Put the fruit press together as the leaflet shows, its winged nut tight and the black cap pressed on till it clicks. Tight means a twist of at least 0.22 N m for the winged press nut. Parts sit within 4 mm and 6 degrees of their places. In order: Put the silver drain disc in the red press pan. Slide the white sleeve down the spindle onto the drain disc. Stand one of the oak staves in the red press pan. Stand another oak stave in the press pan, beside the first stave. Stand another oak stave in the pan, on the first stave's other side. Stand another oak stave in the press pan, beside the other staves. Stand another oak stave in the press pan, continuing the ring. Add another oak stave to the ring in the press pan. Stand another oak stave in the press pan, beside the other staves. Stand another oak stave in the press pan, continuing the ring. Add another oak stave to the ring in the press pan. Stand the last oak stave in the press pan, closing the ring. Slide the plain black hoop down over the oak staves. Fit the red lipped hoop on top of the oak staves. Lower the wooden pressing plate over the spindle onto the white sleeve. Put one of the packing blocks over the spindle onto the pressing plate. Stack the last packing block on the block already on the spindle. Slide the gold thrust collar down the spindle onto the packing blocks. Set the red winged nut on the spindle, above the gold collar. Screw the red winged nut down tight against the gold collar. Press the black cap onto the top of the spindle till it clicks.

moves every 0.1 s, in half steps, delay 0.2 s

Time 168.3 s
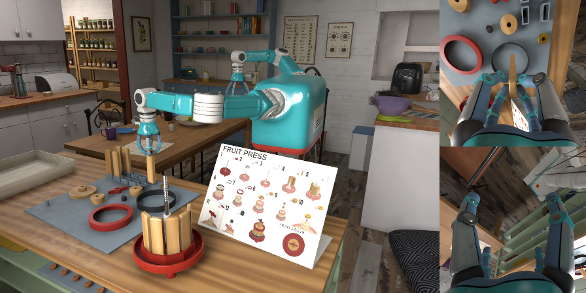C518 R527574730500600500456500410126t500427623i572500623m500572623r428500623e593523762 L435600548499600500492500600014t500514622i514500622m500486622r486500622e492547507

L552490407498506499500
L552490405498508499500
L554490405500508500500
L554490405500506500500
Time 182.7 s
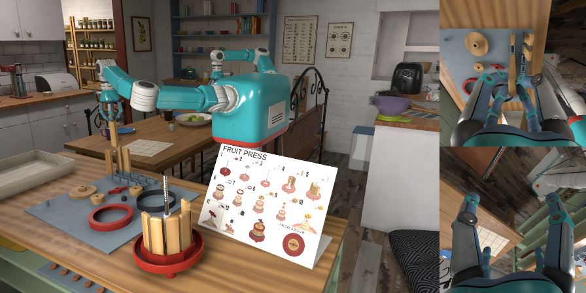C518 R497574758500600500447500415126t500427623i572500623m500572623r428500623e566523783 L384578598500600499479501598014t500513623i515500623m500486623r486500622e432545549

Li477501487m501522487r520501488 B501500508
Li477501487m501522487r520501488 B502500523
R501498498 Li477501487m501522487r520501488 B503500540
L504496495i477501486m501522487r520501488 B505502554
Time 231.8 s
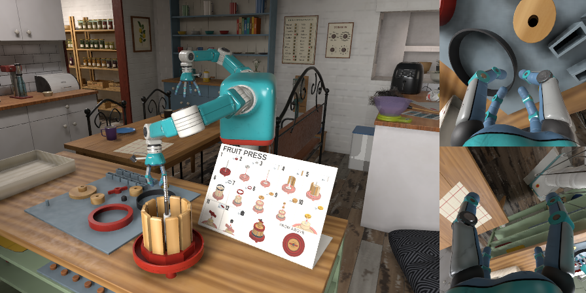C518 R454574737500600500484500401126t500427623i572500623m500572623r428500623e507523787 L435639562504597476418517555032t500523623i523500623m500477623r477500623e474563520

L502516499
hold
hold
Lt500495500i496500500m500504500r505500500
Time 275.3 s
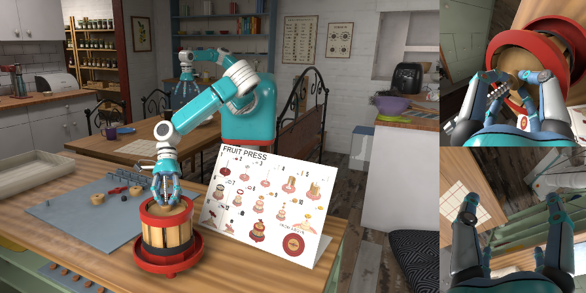C518 R453573737500600500486500401126t500427623i572500623m500572623r428500623e506523787 L463609463504579439427544552028t500522622i519500621m500481621r479500623e518526513

Lt500507502m500496501r497500501
Lr498500501
Lt500506502r498500501
Lt500506502m500499500
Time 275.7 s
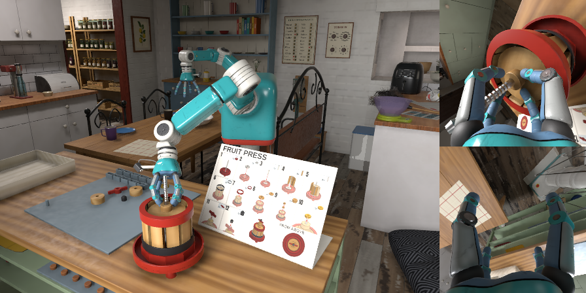C518 R453573737500600500486500401126t500427623i572500623m500572623r428500623e506523787 L463608463504579439427544552040t500526622i527500623m500473623r472500622e519526513

Lt500507502i501500500r498500501
L499498502
L500480515r498500501
L498460529t500510501i505500500m500496500r495500500
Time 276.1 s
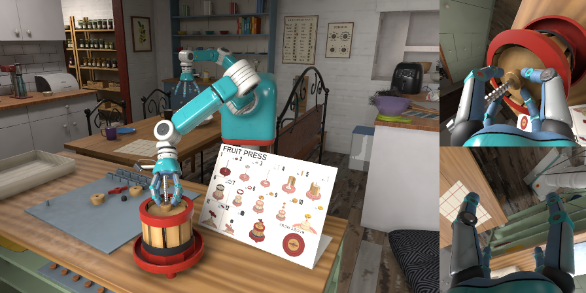C518 R453573737500600500486500401126t500427623i572500623m500572623r428500623e506523787 L463608463504579439427544552042t500528623i528500623m500472623r472500623e519526513

L496442543502500501500t500509499i509500500m500491500r491500499
L492440558t500505499
L477470574509504498500t500501499r495500500e502502499
L461508585516510496500m500497500e482516491
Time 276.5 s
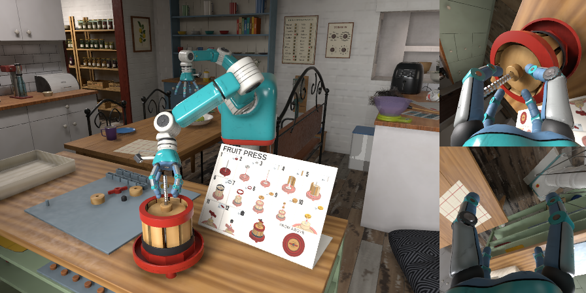C518 R453573737500600500486500401126t500427623i572500623m500572623r428500623e506523787 L462601469504579439427544552055t500537624i532500623m500468623r467500623e522523514

L452530588520512497500t500499500
L453536586520510497500t500499500
L454534589520510497500
L454534589520512497500
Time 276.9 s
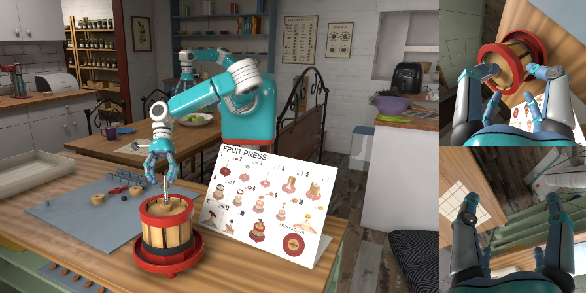C518 R453573737500600500486500401126t500427623i572500623m500572623r428500623e506523787 L456599484502584445430540559062t500539623i537500623m500463623r462500623e520525513

L454534589520512497500
L454534589520510497500
L454534589520510497500
L452534588520510497500
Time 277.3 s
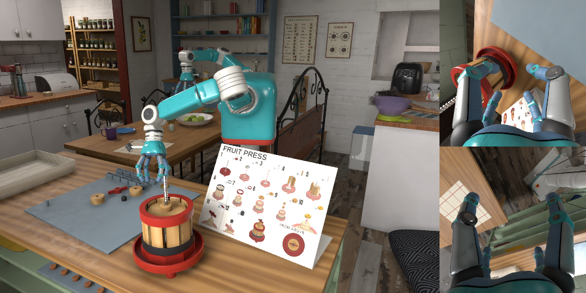C518 R453573737500600500486500401126t500427623i572500623m500572623r428500623e506523787 L444608506500591459437531571062t500538623i537500623m500463623r462500623e509530512

L451534590519510499500
L454534589519512499500
L454534589520512497500
L454534589520512497500
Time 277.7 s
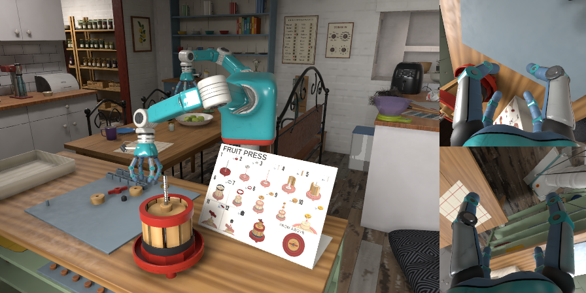C518 R453573737500600500486500401126t500427623i572500623m500572623r428500623e506523787 L433616525499596473443522579062t500538623i537500623m500463623r462500623e495537513

L454534587520510497500e438534526
L454534587519510499500e439532531
L454534589519510499500
L458538584520510497500
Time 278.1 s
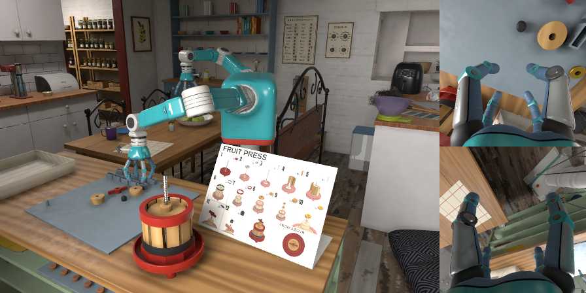C518 R453573737500600500486500401126t500427623i572500623m500572623r428500623e506523787 L423624545499599487450511586062t500538623i537500623m500463623r462500623e482545518

L471544558513508498500
L485546529506504500500
L497530512
L501508502
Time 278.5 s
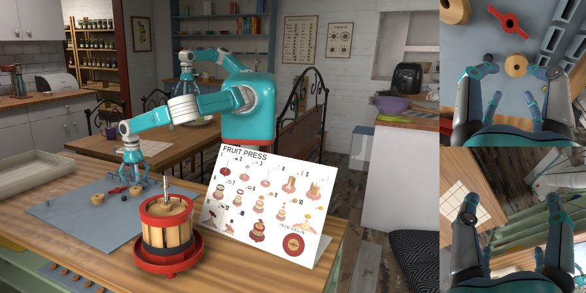C518 R453573737500600500486500401126t500427623i572500623m500572623r428500623e506523787 L413633562501600499457501590062t500538623i537500623m500463623r462500623e470554525

hold
R502498501
hold
hold
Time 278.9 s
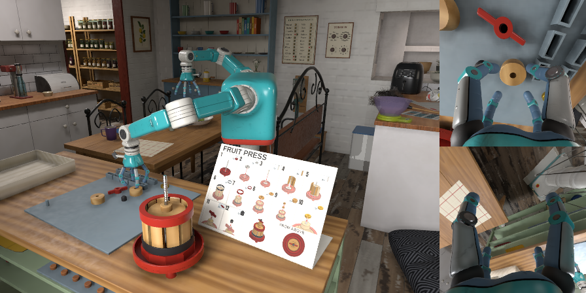C518 R453573737500600500486500401126t500427623i572500623m500572623r428500623e506523787 L413637563500600500457500590062t500538623i537500623m500463623r462500623e469556526

hold
L502516501
L502536501
L502538501
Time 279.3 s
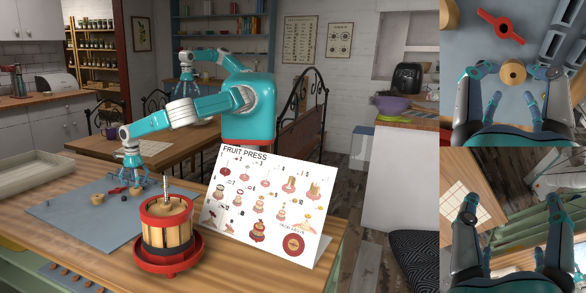C518 R453573737500600500486500401126t500427623i572500623m500572623r428500623e506523787 L413637563500600500457500590062t500538623i537500623m500463623r462500623e469556526

L502526501499502502500
L502512501
hold
hold
